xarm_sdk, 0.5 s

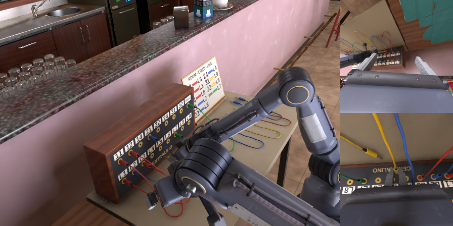R 581 -16 67, 73 4 -68, -5 100 0, 12. L 312 332 326, 53 -28 -80, 47 88 0, 110. Base. Camera 3 719 832, 53 -68 -51, -81 -57 -8
right.set_servo_cartesian([580.7, -16.5, 66.7, -179.7, 46.9, -176.8])
right.set_gripper_position(93)
left.set_servo_cartesian([311.8, 331.6, 326.1, -179.7, 37.0, 152.4])
left.set_gripper_position(850)
base.move(0.0, 0.0, 0.0)

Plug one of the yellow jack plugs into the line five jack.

right.set_servo_cartesian([586.4, -15.0, 84.3, -179.8, 46.7, -179.7])
right.set_gripper_position(0)
left.set_servo_cartesian([312.0, 331.3, 326.3, -179.7, 37.0, 152.4])
